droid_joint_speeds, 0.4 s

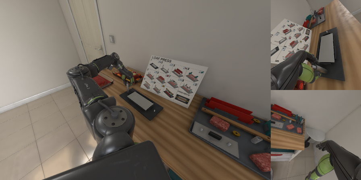R joints 155 72 -91 123 -68 107 -126, 280 -285 365, 0 0 -100, 100 0 0, 96, tips 15 -12 123, 21 106 124, 4 106 125, -13 107 122, -28 104 102. L joints 83 114 -85 68 128 -84 -82, 189 677 92, -2 1 -100, -83 55 3, 18, tips 15 -30 124, 24 -65 125, 7 -63 125, -11 -43 56, -22 -42 51. Torso joints 397. Base. Head 71 37. Camera 48 84 499, 26 75 -61, 94 -33 0

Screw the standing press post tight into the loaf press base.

[0.00, 0.00, 0.00, 0.00, 0.00, 0.00, 0.00, 0.00, 0.000, 0.000, 0.000, 0.000, 0.000, 0.000, 0.000, 0.000, 0.000, 0.000, 0.000, 0.000, 0.000, 0.000, 0.000, -0.37, 0.57, 0.01, 0.99, -0.43, 1.37, 1.94, 0.73, 0.000, 0.006, 0.000, 0.000, 0.002, -0.001, 0.000, -0.003, 0.000, 0.001, 0.004, 0.016, 0.002, 0.008, 0.019, 0.000, 0.000, 0.000, 0.000, 0.00, 0.00]
